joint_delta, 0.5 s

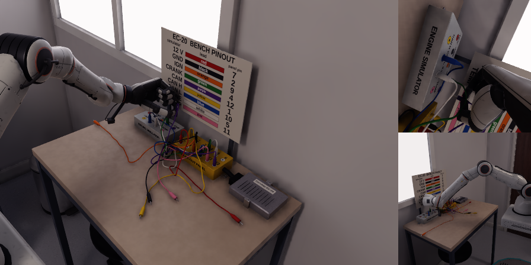R joints -29 57 75 94 -63 -110, 851 167 123, 42 -85 -33, 90 44 -1, 0, tips 25 53 155, 26 78 157, 9 64 88, -14 62 79, -32 60 71. Torso joints 582. Base. Camera 57 -570 778, 65 51 -57, 65 -76 6

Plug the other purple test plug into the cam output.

R493536491488476534500t502513494i502488493m500500500r500501499l501500500 B500500500
